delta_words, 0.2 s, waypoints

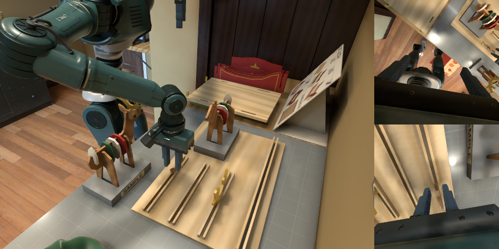R -32 484 517, 0 100 0, -89 0 45, 26. L -18 169 899, 0 100 0, -8 0 -100, 110. Base. Camera 543, 1 56 83, 100 -2 0

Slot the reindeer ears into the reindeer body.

R down 18 near 1 tipaway 0 open 1 L right 0 B500500500
